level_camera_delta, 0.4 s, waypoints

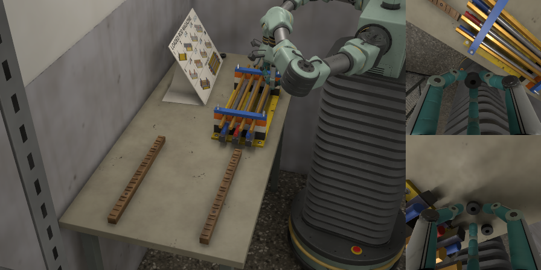R 287 1089 1998, 0 100 0, 97 0 24, 42, tips 0 -29 147, 25 14 147, -25 14 147. L 250 883 1545, 0 100 -1, -72 1 69, 26, tips 0 20 147, 19 -11 146, -18 -10 146. Base. Camera 1119, 0 58 81, 100 0 0

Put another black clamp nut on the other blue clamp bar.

R501527500500500500492t500505500i496498500m504498500 L500500500500500500485t500489495i487509493m512507494 B500500500
